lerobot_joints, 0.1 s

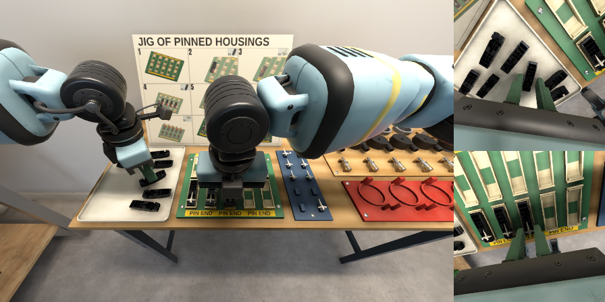R joints 138 16 -92 115 101 -86 98, 394 -8 39, 0 0 -100, 1 -100 0, 19. L joints 146 45 -106 119 -78 83 13, 459 191 35, 0 0 -100, -85 -53 0, 25. Torso joints 263. Base. Head 0 48. Camera 236 0 356, 67 0 -74, 0 -100 0
{"right_j1.pos": 137.9, "right_j2.pos": 16.2, "right_j3.pos": -92.0, "right_j4.pos": 114.8, "right_j5.pos": 101.2, "right_j6.pos": -86.3, "right_j7.pos": 97.8, "right_grip.pos": 17, "left_j1.pos": 146.5, "left_j2.pos": 45.4, "left_j3.pos": -105.6, "left_j4.pos": 118.6, "left_j5.pos": -77.7, "left_j6.pos": 82.7, "left_j7.pos": 12.5, "left_grip.pos": 22, "t1.pos": 263.0, "forward.pos": 0.0, "left.pos": 0.0, "turn_left.pos": 0.0, "pan.pos": 0.1, "tilt.pos": 47.6}

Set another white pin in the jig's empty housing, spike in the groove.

{"right_j1.pos": 137.3, "right_j2.pos": 16.1, "right_j3.pos": -92.5, "right_j4.pos": 115.1, "right_j5.pos": 100.4, "right_j6.pos": -85.9, "right_j7.pos": 98.0, "right_grip.pos": 15, "left_j1.pos": 145.1, "left_j2.pos": 45.5, "left_j3.pos": -106.1, "left_j4.pos": 119.0, "left_j5.pos": -79.4, "left_j6.pos": 81.7, "left_j7.pos": 12.9, "left_grip.pos": 22, "t1.pos": 262.9, "forward.pos": -0.1, "left.pos": 0.0, "turn_left.pos": 0.0, "pan.pos": 0.0, "tilt.pos": 47.6}
